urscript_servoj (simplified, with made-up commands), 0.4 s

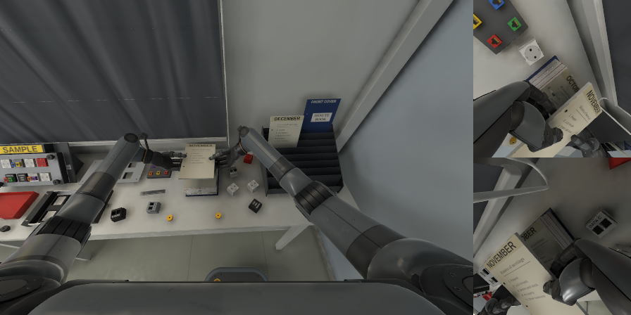R joints 44 6 -29 54 80 -73 97, 595 114 142, -23 97 0, 6 2 -100, 0, tips 17 38 123, 24 55 124, 6 54 125, -13 53 120. L joints 23 42 -14 70 101 -79 88, 594 242 153, 8 -99 6, -10 5 99, 16, tips 17 -31 124, 25 -65 125, 6 -63 125, -14 -62 121. Torso joints 722. Base. Head 0 50. Camera 127 0 722, 64 0 -77, 0 -100 0
right: servoj([0.7739, 0.1122, -0.5101, 0.9436, 1.3916, -1.2763, 1.6893])
right: rq_move(255)
right: set_thumb([0.017, 0.038, 0.123])
right: set_index([0.024, 0.055, 0.124])
right: set_middle([0.006, 0.054, 0.125])
right: set_ring([-0.013, 0.053, 0.120])
left: servoj([0.4034, 0.7323, -0.2434, 1.2218, 1.7694, -1.3759, 1.5414])
left: rq_move(211)
left: set_thumb([0.017, -0.031, 0.124])
left: set_index([0.025, -0.065, 0.125])
left: set_middle([0.006, -0.063, 0.125])
left: set_ring([-0.014, -0.062, 0.121])
set_torso([0.722])
set_base([0.000, 0.000, 0.0000])
set_head([-0.0016, 0.8803])

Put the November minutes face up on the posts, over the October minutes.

right: set_thumb([0.022, 0.068, 0.108])
right: set_index([0.022, 0.036, 0.115])
right: set_middle([0.006, 0.042, 0.119])
right: set_ring([-0.013, 0.050, 0.119])
left: servoj([0.4121, 0.7505, -0.2295, 1.1834, 1.7784, -1.4067, 1.5115])
left: rq_move(214)
left: set_thumb([0.017, -0.030, 0.124])
left: set_index([0.025, -0.064, 0.125])
left: set_middle([0.006, -0.062, 0.125])
set_base([0.000, 0.000, 0.0001])
